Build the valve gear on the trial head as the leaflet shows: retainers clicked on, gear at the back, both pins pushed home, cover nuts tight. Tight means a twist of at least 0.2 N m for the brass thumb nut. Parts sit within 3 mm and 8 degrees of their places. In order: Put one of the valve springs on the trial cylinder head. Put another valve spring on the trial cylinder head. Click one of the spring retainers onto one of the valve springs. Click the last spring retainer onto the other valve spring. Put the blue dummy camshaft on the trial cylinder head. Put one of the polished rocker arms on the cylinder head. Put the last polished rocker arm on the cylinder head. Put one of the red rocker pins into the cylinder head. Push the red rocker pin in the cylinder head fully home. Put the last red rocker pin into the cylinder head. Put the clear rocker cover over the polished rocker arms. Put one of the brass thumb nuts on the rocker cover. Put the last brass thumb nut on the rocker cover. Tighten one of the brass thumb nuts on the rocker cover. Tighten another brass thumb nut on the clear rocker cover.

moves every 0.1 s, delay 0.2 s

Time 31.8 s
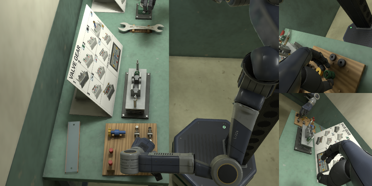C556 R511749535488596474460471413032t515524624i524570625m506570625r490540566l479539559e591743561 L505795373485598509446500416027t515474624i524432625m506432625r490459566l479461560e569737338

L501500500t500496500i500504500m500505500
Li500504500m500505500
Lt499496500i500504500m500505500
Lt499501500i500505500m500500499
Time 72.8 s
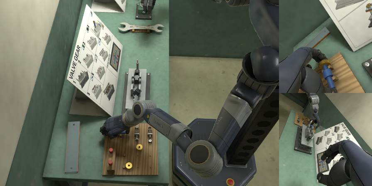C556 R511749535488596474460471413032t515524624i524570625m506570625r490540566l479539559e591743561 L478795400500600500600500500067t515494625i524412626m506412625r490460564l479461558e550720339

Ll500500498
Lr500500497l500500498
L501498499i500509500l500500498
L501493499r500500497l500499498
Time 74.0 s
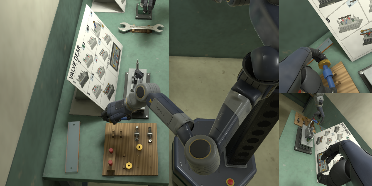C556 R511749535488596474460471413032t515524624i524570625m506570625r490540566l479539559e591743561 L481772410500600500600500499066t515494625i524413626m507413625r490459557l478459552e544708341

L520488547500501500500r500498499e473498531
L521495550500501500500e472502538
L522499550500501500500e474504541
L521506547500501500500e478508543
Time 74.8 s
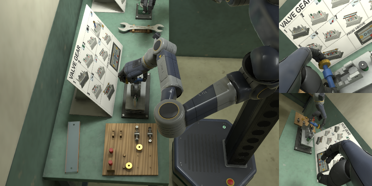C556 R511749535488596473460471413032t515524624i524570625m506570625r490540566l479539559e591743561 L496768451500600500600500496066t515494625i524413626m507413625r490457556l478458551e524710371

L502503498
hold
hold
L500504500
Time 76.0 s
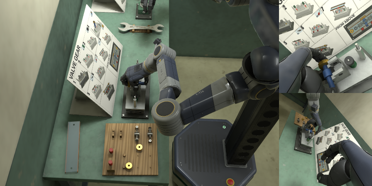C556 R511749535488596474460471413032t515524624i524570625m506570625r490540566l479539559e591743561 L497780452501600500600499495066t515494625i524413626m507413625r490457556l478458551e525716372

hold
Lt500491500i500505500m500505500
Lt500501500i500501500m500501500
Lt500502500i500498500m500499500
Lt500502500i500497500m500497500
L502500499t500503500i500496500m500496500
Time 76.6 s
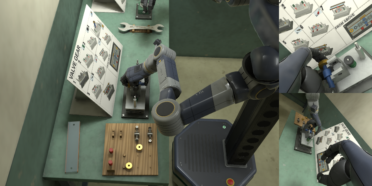C556 R511749535488596474460471413032t515524624i524570625m506570625r490540566l479539559e591743561 L497780452501600500600499495068t515495624i524412626m507412626r490457556l478458551e525716372

Lt500504500i500496500m500495500r500501502l500501501
L501500499r500504504l501503503
Lr500501505l500501504
L501493499r500501503l500501503
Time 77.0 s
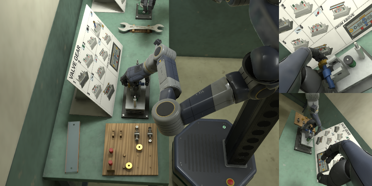C556 R511749535488596473460471413032t515524624i524570625m506570625r490540566l479539559e591743561 L497780452501600500600499495077t515499624i524407626m507407626r490458557l478459551e525716372

L501482499r500499505l500499504e498490499
L501476495500504500500t500492500i500508500m499508500r500501506l501501505e499483492
L501475489500511500500t500488500i500511500m499512500
L501479481500520500500t500489500i500511500m500512500
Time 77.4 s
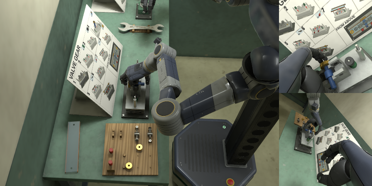C556 R511749535488596473460471413032t515524624i524570625m506570625r490540566l479539559e591743561 L497775452501600500600499494079t515500624i524407626m507406626r490459563l478460557e525712370

L501486475501528500500t500489500i500511500m500512500
L501490471501531500500t500490500i500512500m500512500e527483451
L502491470500532500500t500490500i500512500m500513500e528477457
L502492472500531500500t500490500i500513500m500512500e526474466
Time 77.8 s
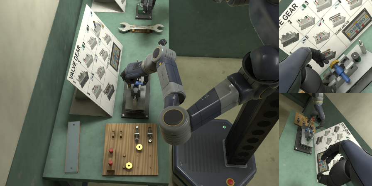C556 R511749535488596473460471413032t515524624i524570625m506570625r490540566l479539559e591743561 L497768443501600499592499461049t515486625i524422626m506423626r490460566l479461560e534705352

Re498500500 L501493475501529500500t500490500i500506500m500506500e523475474
L500494476501527500500t500499499m500502499
L500495475500526500500t500495499i499505499m500505499r500500499l500500499
L500496475500526500500t500497500i500502500m500502500r499500500l501500500e516521487
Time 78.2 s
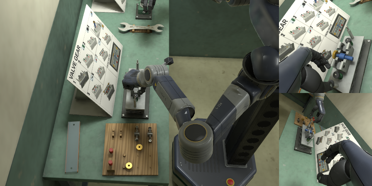C556 R511749535488596474460471413032t515524624i524570625m506570625r490540566l479539559e591743561 L498765432501600499569499427025t515475625i524435626m506435626r490460566l479461560e543696342

L501497475500529500500r499500500l501500500
L502498473501532500500t500499500l500500501
L502500474501533500500t500494499i499503499m500503499r500500499l500500499
L502504476500533500500t499498500i500500499m500499500r501500500l500499500e495514506
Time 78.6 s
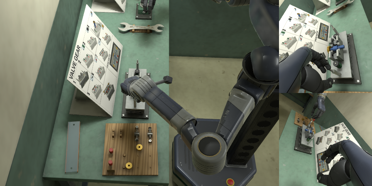C556 R511749535488596473460471413032t515524624i524570625m506570625r490540566l479539559e591744561 L498763421500600499534499406019t515471624i524437626m506438625r490460566l479461559e551702335

L501509480500533500500m500499500l501500500e488509511
L501513484499533500500i500498501l500500501e483507515
L501518488499533500500t500501500e479506519
L501522492500533500500e478507522
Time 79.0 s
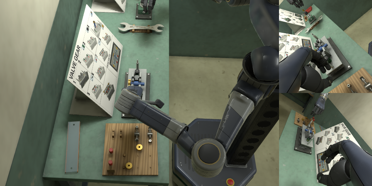C556 R511749535488596474460471413032t515524624i524570625m506570625r490540566l479539559e591743561 L498765410500600500478500402016t515469624i524438625m506437625r490460566l479461560e548711338

L501525496500533500500e477509526
L501527498499533500500e477509529
L501526499499529500500e480506527
L501522500500525500500e484504524
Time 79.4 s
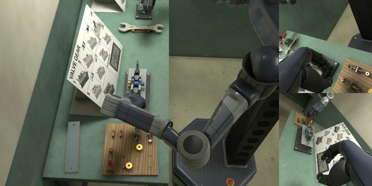C556 R511749535488596474460471413032t515524624i524570625m506570625r490540566l479539559e591743561 L498776407500600501433500425018t515469624i523437626m506437625r490460566l479461560e538714349

L501514500500517501500
hold
hold
L501501499500500500500
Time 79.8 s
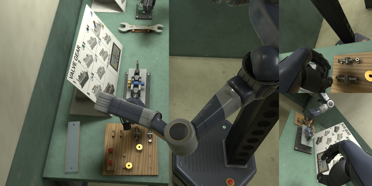C556 R511749535488596474460471413032t515524624i524570625m506570625r490540566l479539559e591743561 L498784407500600500413500450018t515469624i523437626m506437625r490460566l479461560e534716355

L501511499
L501521500
L501524500
L502521500
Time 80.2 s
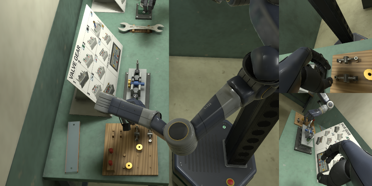C556 R511749535488596474460471413032t515524624i524570625m506570625r490540566l479539559e591743561 L498788407500600500413500450018t515469624i523437626m506437625r490460566l479461560e534718357

L502516499e499505505
L501511499
L500505500
hold
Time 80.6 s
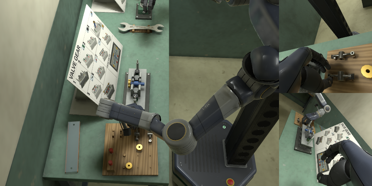C556 R511749535488596474460471413032t515524624i524570625m506570625r490540566l479539559e591743561 L498796407500600500413500450018t515469624i523437626m506437625r490460566l479461560e534722359

hold
hold
Lt500496500i500506499m500505500
hold
Lt500496500i500506500m500505500
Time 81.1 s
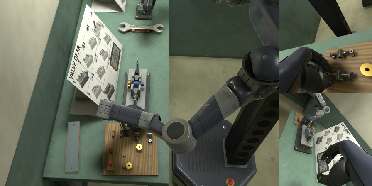C556 R511749535488596474460471413032t515524624i524570625m506570625r490540566l479539559e591743561 L498797407500600500413500450017t515469624i523437626m506437625r490460566l479461560e534722359

Lt500498500i500504500m500505500
Lt500501500i500504500m500505500
Li500505500m500505500
Lt500498500i500501500m500500499
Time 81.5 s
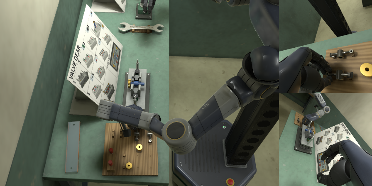C556 R511749535488596474460471413032t515524624i524570625m506570625r490540566l479539559e591743561 L498797407500600500413500450007t515466624i524445625m506445625r490460566l479461560e534722359

Lt501493499i499502499m500501499r500500499l500500499
L501500499r500500497l501500497
Li500503499m500502500
Lt501493498m500503499r500500497l501500497
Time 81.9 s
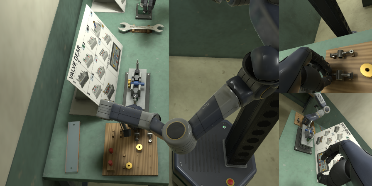C556 R511749535488596474460471413032t515524624i524570625m506570625r490540566l479539559e591743561 L498797407500600500413500450004t515465624i523445626m506446625r491460565l479461559e534722359

Lt501492498i499504499r500500497l500500498
Ll500500498
Lt501492498i499504499m500503499r500500497l500500498
Lt501491497i499505498m500504498l501499498
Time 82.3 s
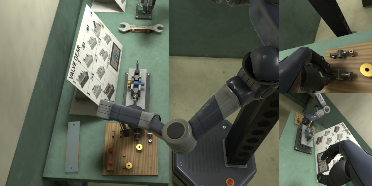C556 R511749535488596474460471413032t515524624i524570625m506570625r490540566l479539559e591743561 L498797407500600500413500450002t515464624i524446626m506447625r491460562l479461556e534722359

L501497500t501489497i499506498m499505498r499500497l501499498
L501491499r499499498l500499498
L501480501t501493498i499504499m500503499
L501468504i499505498m500502499r500499499l500499499
L501460510r500499499l500499499e494482499
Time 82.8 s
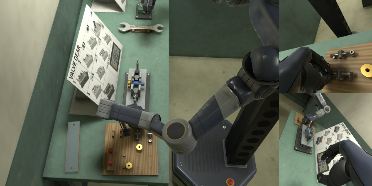C556 R511749535488596474460471413032t515524624i524570625m506570625r490540566l479539559e591743561 L498794407500600500413500450000t515462624i524446626m506448625r490460558l479460553e534720357

L502457519500501499500t500493498e491480505
L502456526e487480512
L501456529500501498500r500498499e488481515
L501459532e487481519
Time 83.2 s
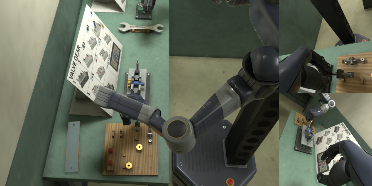C556 R511749535488596474460471413032t515524624i524570625m506570625r490540566l479539559e591743561 L498777414501600500413501451000t515463624i524447625m506448624r490459557l478458552e531712358

L501466537500501499500
L502476542500501498500
L502488548e486497539
L502499550500501499500e488498543
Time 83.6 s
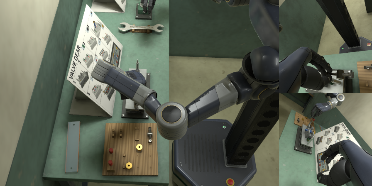C556 R511749535488596474460471413032t515524624i524570625m506570625r490540566l479539559e591744561 L498760430503600500412502452000t515463624i524447625m506448624r490457556l478458551e524705369

L502506550500501499500e491503546
L502513549500501499500e495508548
L502519546500501499500e498510551
L502519538t500491497i498505498e501509545
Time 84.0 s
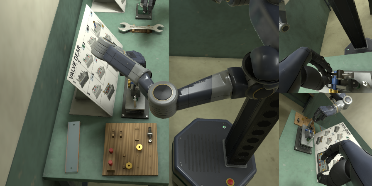C556 R511749535488596474460471413032t515524624i524570625m506570625r490540566l479539559e591743561 L498761452505600500412505453000t515463624i524447625m506448624r490457556l478458551e520706389

L502515527t501490496i498506498m500503499e503507533
L501509515501500500500t501489496e503505522
Lt501492497l500500499e501501510
Lt500494498i498505498m500502499
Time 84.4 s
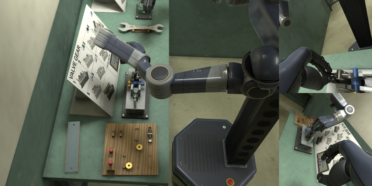C556 R511749535488596473460471413032t515524624i524570625m506570625r490540566l479539559e591743561 L498768468507600499411506454000t515462624i524446626m506448625r490457556l478458551e520710405

hold
hold
L499504499500501498500l500500501
L498508498500502496500
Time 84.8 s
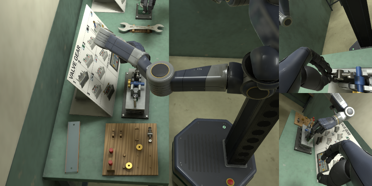C556 R511749535488596474460471413032t515524624i524570625m506570625r490540566l479539559e591744561 L498769469507600500411506454000t515463624i524447626m506448625r490457556l478458551e520709405

L500509498500501496500
L501508499
L501508499
L502508498
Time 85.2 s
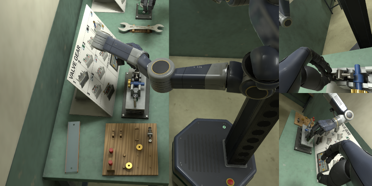C556 R511749535488596473460471413032t515524624i524570625m506570625r490540566l479539559e591744561 L497772468512599500411511455000t515463624i523446626m506448624r490457556l478458551e521712411

L502507498
L501506499
L501504499
hold
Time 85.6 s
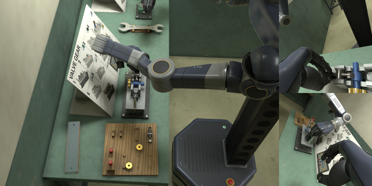C556 R511749535488596474460471413032t515524624i524570625m506570625r490540566l479539559e591744561 L497776468512599500411510455000t515463624i523447626m506448625r490457556l478458551e522714412

hold
Lt501494499i500503499
Lt500498500i500501500m500501500
Lt500501500i500499500m500499500
Lt500503500i499498500m500498500
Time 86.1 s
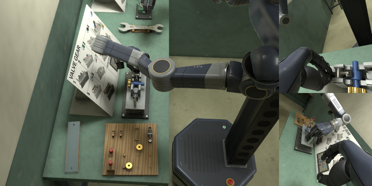C556 R511749535488596473460471413032t515524624i524570625m506570625r490540566l479539559e591744561 L497776468512599500411510455000t515462624i524446626m506448625r490457556l478458551e522714412

Lt500504500i500497500m500496500
Lt500505500i500496500m500495500
Lt500507500i500493499m500491500r500502503l501501503
Lt500506500m500492500l500501503
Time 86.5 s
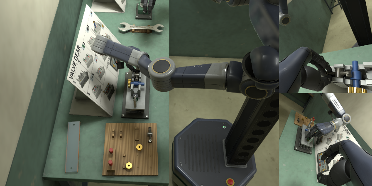C556 R511749535488596473460471413032t515524624i524570625m506570625r490540566l479539559e591744561 L497777468512599500411510455006t515465624i524443626m506445625r490457556l478458551e522714412

Lt500502500i500497500m500496500r500502508l500501504
Lt500498500r500501508l500500503
L502498498t500498500l500500503
L502488498r499500506l501500502
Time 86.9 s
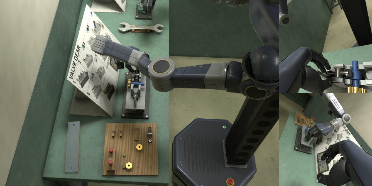C556 R511749535488596473460471413032t515524624i524570625m506570625r490540566l479539559e591744561 L497777468512599500411510455019t515471624i524437625m506437625r490459560l478460555e522714412

L502478497500499501500r500500501
L503480489499490501500l501500501
L504487480499480500500r500500498l500501501e494498446
L505492474500474500500e500501434
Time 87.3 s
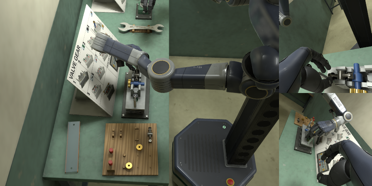C556 R511749535488596473460471413032t515524624i524570625m506570625r490540566l479539559e591744561 L497771468511599500412509453017t515469624i524438626m506437625r490460568l479460558e520712404

L506495470500470501500e507504430
L506498469500467501500l501500501e515506431
L507497470500466500500e521503436
L507497470500467500500e525499442
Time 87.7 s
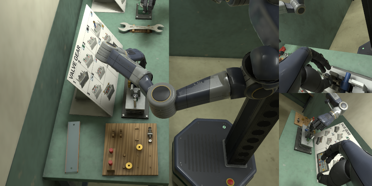C556 R511749535488596473460471413032t515524624i524570625m506570625r490540566l479539559e591743561 L499768456509600502439507421017t515469624i524438626m506437625r490460566l478461559e524713373

L507498469499467501500e528495447
L507499469499467501500e530493453
L507499470500467501500e531489459
L506499470500467501500e531483464
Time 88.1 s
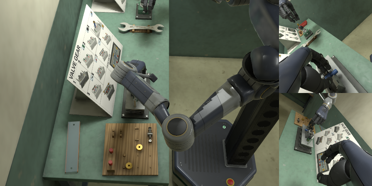C556 R511749535488596473460471413032t515524624i524570625m506570625r490540566l479539559e591743561 L502767443505600505487506401017t515469624i524438626m506437625r490460566l479460559e537710349

L506499469499467501500e529475470
L506500469499467500500e527469475
L506500470499467500500e524474482
Re499500500 L506501472499467499500e525494483
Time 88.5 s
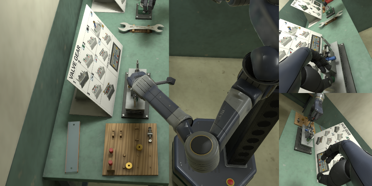C556 R511749535488596474460471413032t515524624i524570625m506570625r490540566l479539559e591744561 L504767429501600506537505407017t515469624i524438626m506437625r490460566l479460559e551700335

Re499499499 L506503472499467499500e526512485
L505506472499467499500
L504508472499467499500
L504510473499466499500
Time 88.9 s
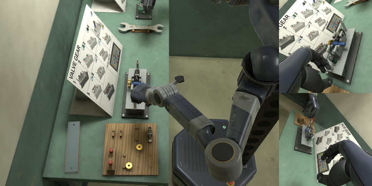C556 R511749535488596474460471413032t515524624i524570625m506570625r490540566l479539559e591744561 L507768418499600505573504432017t515469624i524438626m506437625r490460566l479460559e560700329

L504513475499466499500
L504516475498466499500e508534505
L504517475498467499500e504531509
L504518475498467499500e502530510
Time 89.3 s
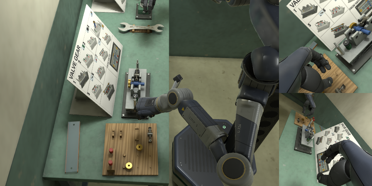C556 R511749535488596474460471413032t515524624i524570625m506570625r490540566l479539559e591744561 L508772407498600504597503477017t515469624i524438626m506437625r490460566l479460559e570715327

L505519475498467498500e500529512
L504517478498470498500e498526513
L504514481498474498500e497520512
L503510488499483499500e497512508
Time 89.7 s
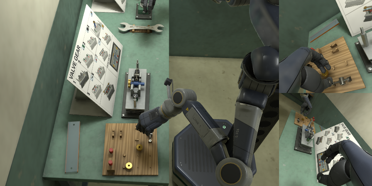C556 R511749535488596474460471413032t515524624i524570625m506570625r490540566l479539559e590744561 L510781395498600502595501532017t515469624i524438626m506437625r490460566l479460559e573731332

Le497505504
L502501499
hold
hold
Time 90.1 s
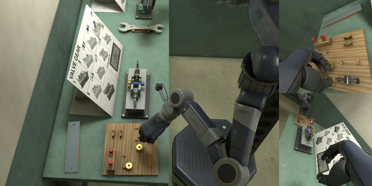C556 R511749535488596474460471413032t515524624i524570625m506570625r490540566l479539559e591744561 L511784391499600501586500551017t515469624i524438626m506437625r490460566l479460559e572734334

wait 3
L501500500
hold
hold
L502511500
L502522500499500500500
L502523500
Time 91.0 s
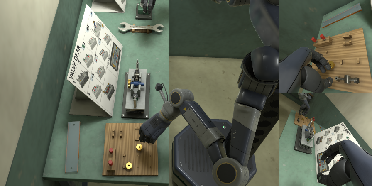C556 R511749535488596474460471413032t515524624i524570625m506570625r490540566l479539559e591744561 L511785391499600500586500551017t515469624i524438626m506437625r490460566l479460559e573734334

L502519500
L501515499
L501511499
L501505500
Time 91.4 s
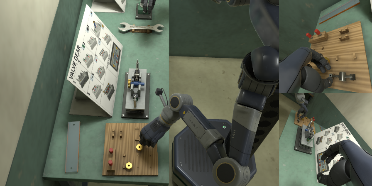C556 R511749535488596474460471413032t515524624i524570625m506570625r490540566l479539559e591744561 L512794391500600499586501550017t515469624i524438626m506437625r490460566l479460559e574737336

hold
hold
hold
Lt500496500i500505500m500504500
L501500499
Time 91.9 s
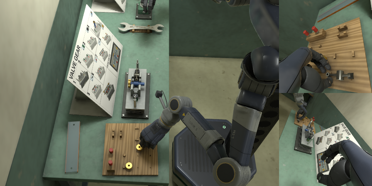C556 R511749535488596474460471413032t515524624i524570625m506570625r490540566l479539559e591744561 L512797391500600499586501551017t515469624i524438626m506437625r490460566l479460559e574738336

Lt500496500i500506499m500504500
Lt500496500i500506499m500504500
Lt500496500i500505500m500504500
Lt500495500i500504500m500504500
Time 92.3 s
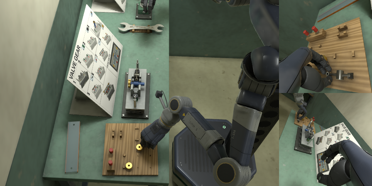C556 R511749535488596474460471413032t515524624i524570625m506570625r490540566l479539559e591744561 L512797391500600500586501551007t515466624i524444625m506442625r490460566l479460559e574738336

Lt500500499i500499500m500504500
Lt500500499m500504500
Lt501495499i499503500m500500499
Lt501490498i499506499m500501499r500500498l500500499
